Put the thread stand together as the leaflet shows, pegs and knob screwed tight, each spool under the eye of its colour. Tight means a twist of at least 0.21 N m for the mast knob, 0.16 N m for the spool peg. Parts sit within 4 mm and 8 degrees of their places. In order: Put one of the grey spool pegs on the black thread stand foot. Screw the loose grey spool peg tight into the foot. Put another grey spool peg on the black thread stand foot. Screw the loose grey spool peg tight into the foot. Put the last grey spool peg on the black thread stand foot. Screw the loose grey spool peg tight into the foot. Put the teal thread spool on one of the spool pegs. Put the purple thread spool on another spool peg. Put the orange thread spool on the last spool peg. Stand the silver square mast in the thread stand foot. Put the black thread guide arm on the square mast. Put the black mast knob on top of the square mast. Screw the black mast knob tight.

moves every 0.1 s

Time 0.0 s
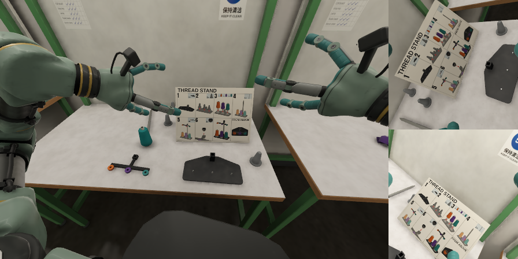C541 R551531331452507587588507548142t500418647i571541647m429541647e633568261 L475549340566550557562507422142t500582647i571459647m429459647e383564312 E515540

R500499499 L500499499t500499500i499501500m501501500
R506500497 Lt500491500i492505500m508505500
R515501494 Lt500488500i490506500m510506500
R529503490 Lt500489500i490505500m510505500
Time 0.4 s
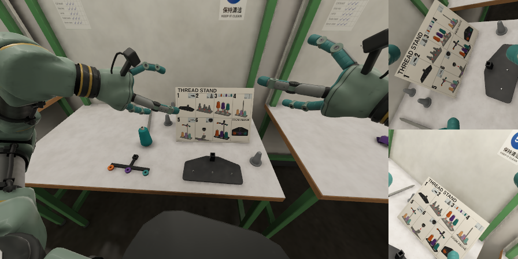C541 R553532331452507587588508548142t500418647i571541647m429541647e634568260 L475549340566550557562506422127t500572647i562464647m438464647e383565311 E515540

R543504486 Lt500492500i490505500m510505500
R554507482500501501500 Lt500494500i490505500m510505500
R563509480499503501500 Lt500495500i491506500m509506500
R567511478498506503500 Lt500495500i491506500m509506500
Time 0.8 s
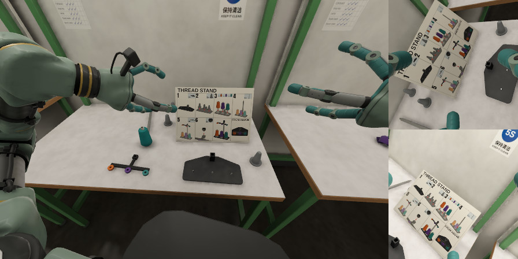C541 R569534326453507588588509546142t500418647i571541647m429541647e640571241 L475549340566550557562506422104t500563647i551471647m449471647e383565312 E515540

R569513478496510505500 Lt500493500i490506500m510506500
R567515478495515507500 Lt500492500i490506500m510506500
R563516480493519509500 Lt500491500i490506500m510506500
R559517481492522510500e491424416 Lt500492500i490506500m510506500
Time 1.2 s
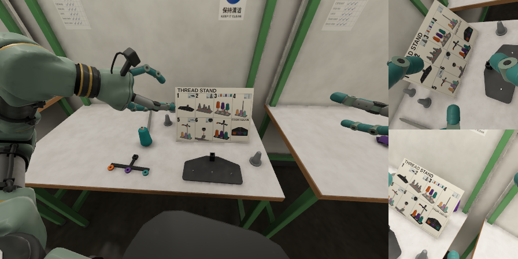C541 R591539320467509594593518531142t500418647i571541647m429541647e643563212 L475549340566550557562506422079t500553647i539478647m461478647e383565312 E515540

R557518480491523511500e484424427 Lt500492500i491505500m509505500
R559520478490525511500e481441442 Lt500492500i495503500m505503500
R563523477490526513500e482465454 L499499499t500489500i497502500m503502500
R565525477490527513500 Lt500495499i497501499m503501499
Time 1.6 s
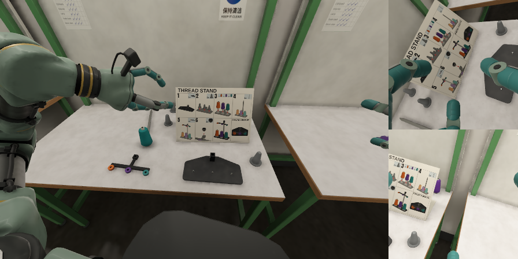C541 R610546314490517598595532504142t500418647i571541647m429541647e638542191 L475549340566550557562506422061t500542647i532482647m468482647e383565312 E515540

R565527478490528513500 Lt500491498i486508496m514508496
R563528479490527513500 Lt500495500i499500500m501500500
R559527481491526512500 Lt500492499i493504498m507504498
R552525483492523511500 Lt500499501i506496502m494496502
